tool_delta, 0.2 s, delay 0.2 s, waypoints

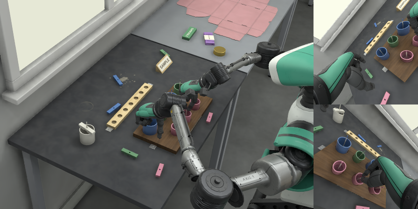R 189 1110 1305, 0 100 -1, -88 0 47, 0, tips 15 36 125, 17 50 125, 7 44 72, -10 40 64, -21 39 58. L 47 1054 1116, 0 100 0, 68 0 -74, 51, tips 15 -1 125, 15 -92 126, 7 -43 74, -10 -41 66, -22 -39 60. Base. Camera 1191, 4 65 76, 100 -7 0

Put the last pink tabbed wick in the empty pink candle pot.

R500500495500500500500t500496500i499506501m500500500r500500500l500500500 L500499500500500500501t500500500i500500500m500500500r500500500l500500500 B500499500
